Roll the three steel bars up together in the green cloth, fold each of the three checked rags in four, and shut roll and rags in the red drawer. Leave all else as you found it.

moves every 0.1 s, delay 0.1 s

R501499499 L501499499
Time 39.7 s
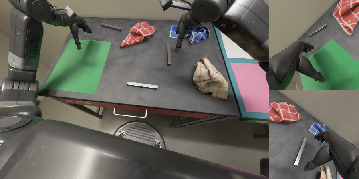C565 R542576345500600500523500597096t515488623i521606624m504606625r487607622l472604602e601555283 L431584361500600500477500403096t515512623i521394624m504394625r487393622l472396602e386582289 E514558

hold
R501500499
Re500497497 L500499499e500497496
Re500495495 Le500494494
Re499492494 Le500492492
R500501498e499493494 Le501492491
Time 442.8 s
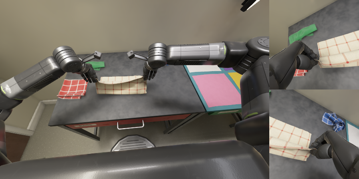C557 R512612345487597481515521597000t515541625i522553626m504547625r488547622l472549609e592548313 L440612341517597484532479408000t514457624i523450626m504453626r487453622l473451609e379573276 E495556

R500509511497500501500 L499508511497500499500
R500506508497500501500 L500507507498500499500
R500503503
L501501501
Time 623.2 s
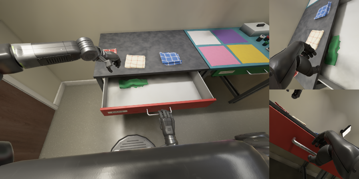C556 R538655303493564576494423564038t515521624i521574625m504574625r488574622l472576609e610603257 L466609362496600507437503423037t515479624i521427626m504427625r488426622l472424610e390543295 E495556

R500462508492495499500 L499499500
R500459514492494499500e522468511
R499461517492493498500e520467513
R497467517492491497500
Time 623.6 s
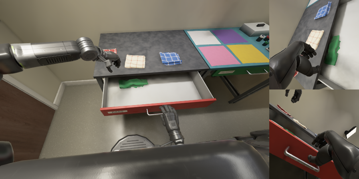C556 R538642305489571569489430571038t515521624i521574625m504574625r488574622l472576609e617594258 L465609362496600507437503423037t515479624i521427626m504427625r488426622l472424610e390543295 E495556

R496472518491489495500
R494475519491487494500
R493477520491486494500
R491479521491485494500
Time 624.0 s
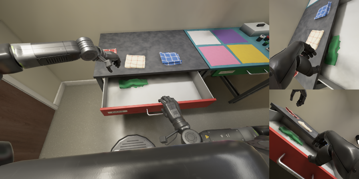C556 R536632312485580558474440575038t515521624i521574625m504574625r488574622l472576609e623582263 L465609362496600507437503423037t515479624i521427626m504427625r488426622l472424610e390543295 E495556

R489481522491485493500
R486482523492485493500
R484482523492485493500
R484483523491486493500
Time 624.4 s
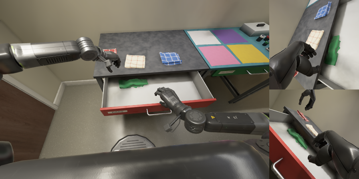C557 R532625320483587546454452574038t515521624i521574625m504574625r488574622l472576609e626572267 L465609362496600507437503423037t515479624i521427626m504427625r488426622l472424610e390543295 E495556

R484483523491486493500
R483484522491486494500
R482484521492485493500
R481484520494484493500e487479533
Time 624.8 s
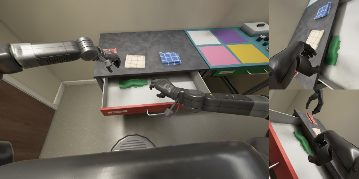C557 R526620328484593532437465569038t515521624i521574625m504574625r488574622l472576609e624567275 L465609362496600507437503423037t515479624i521427626m504427625r488426622l472424610e390543295 E495556

R480484520496484492500e485479534
R479485519497484492500e481478535
R477486518498484492500
R475486518498484492500
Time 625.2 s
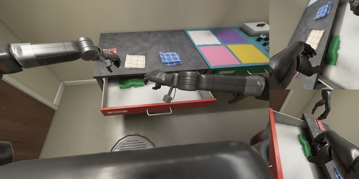C557 R518614335488596524420476556038t515521624i521574625m504574625r488574622l472576609e619559288 L465609362496600507437503423037t515479624i521427626m504427625r488426622l472424610e390543295 E495556

R473486518499484491500
R471486518499484491500
R471488517499484492500
R473489516498485493500
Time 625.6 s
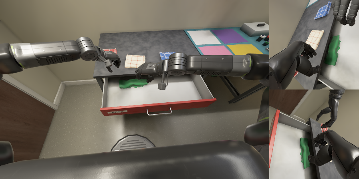C557 R508610342494598521408486538038t515521624i521574625m504574625r488574622l472576609e609550301 L466609362496600507437503423037t515479624i521427626m504427625r488426622l472424610e390543295 E495556

R477491513499487494500
R482492509499490495500
R488495505500494497500
R494497502
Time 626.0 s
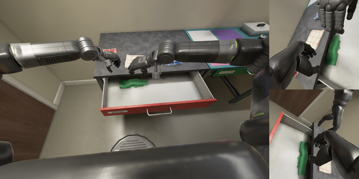C557 R500607347498598518403494523038t515521624i521574625m504574625r488574622l472576609e598544309 L466609362496600507437503423037t515479624i521427626m504427625r488426622l472424610e390543295 E495556

hold
R500499499500500500500
hold
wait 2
B506502500
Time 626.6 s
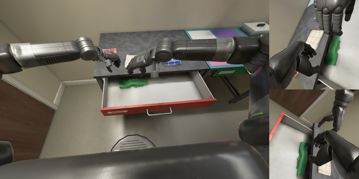C557 R499607348499598518402495522038t515521624i521574625m504574625r488574622l472576609e596543311 L466609362496600507437503423037t515479624i521427626m504427625r488426622l472424610e390543295 E495556

B517507500
B530512500
B540516500
B549519500
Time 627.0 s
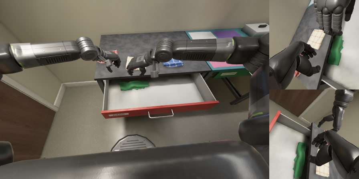C556 R499606348498598519403494522038t515521624i521574625m504574625r488574622l472576609e596544311 L465609363496600508437504423037t515479624i521427626m504427625r488426622l472424610e390543295 E495556

B555522500
B557523499
B556522499
B553521500
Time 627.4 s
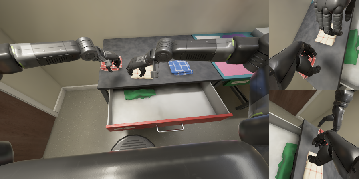C557 R499607348499598518403495522038t515521624i521574625m504574625r488574622l472576609e597543307 L466610362496600507437503423037t515479624i521427626m504427625r488426622l472424610e392543291 E495556

B547519500
B539516500
B528511500
B516506500
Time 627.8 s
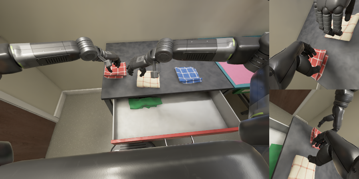C557 R500607347499598518403495522038t515521624i521574625m504574625r488574622l472576609e598543308 L466610361497600507437503423037t515479624i521427626m504427625r488426622l472424610e392542292 E495556

hold
hold
hold
hold
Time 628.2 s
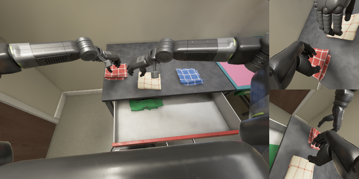C557 R500606347499598519403495522038t515521624i521574625m504574625r488574622l472576609e596543310 L466609361496600507437503423037t515479624i521427626m504427625r488426622l472424610e390542295 E495556

hold
hold
hold
hold
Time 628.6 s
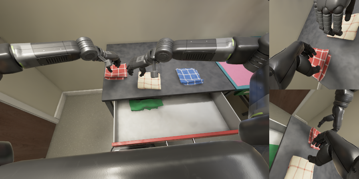C557 R499607348499598518403495522038t515521624i521574625m504574625r488574622l472576609e596543310 L466610362496600507437503423037t515479624i521427626m504427625r488426622l472424610e391543294 E495556

hold
hold
hold
R493501502501498500500t500502500i500498500m500498500r500498500l500498500 L495501506501503500500t500499500i500502500m500502500r500502500l500502500
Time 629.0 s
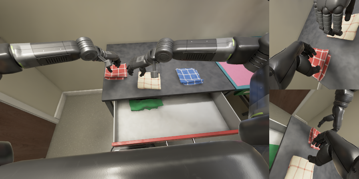C557 R499607348499598518403495522038t515521624i521574625m504574625r488574622l472576609e596543311 L465609362496600507437503423037t515479624i521427626m504427625r488426622l472424610e390543295 E495556

R486504505502496500500t501505500 L490503513503507500500t500496500i500503500m500501500
R477507508503494500500t500501500 L484505522504512501500t500499500i500502500m500502500l500501500
R471509510503493500500t500505500i500497500m500498500 L481507526505515501500t500495500i500503500l500501500
R467510511503492500500t500498500i500499500m501500500 L479508529506517501500t500501500i500499500
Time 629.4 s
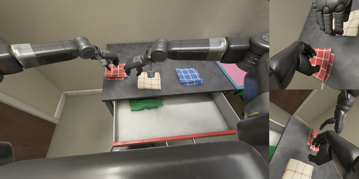C557 R494609350498598521401494516034t515523624i521572625m504572625r488572621l472574609e592545313 L462611368497599511429505430033t515477624i521429626m504428625r488428622l472425610e390544295 E495556

R468510512504492500500 L480509527506517501500i500499500
R468510512504492500500i500501500m500501500 L481508525506517502500
R469510511504492500500e468509511 L484508522506517502500
R468510511504492500500e467509510 L485509520507517501500
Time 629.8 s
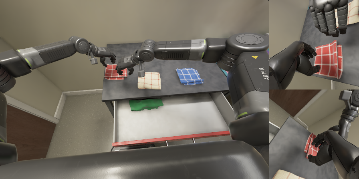C557 R482613355496597524400494506035t515522624i521571625m504572625r488572621l472574609e581548318 L454614378498598518416508447034t515478624i521428626m504429625r488428622l472426610e391551295 E495556

R469511511504492500500e467512508 L487509518506515501500
R469511511504493500500e466514507 L488510515505512501500
R469511511504494500500e466514505 L490508514505510502500
R469511512504494500500e464515504 L490510513505509502500
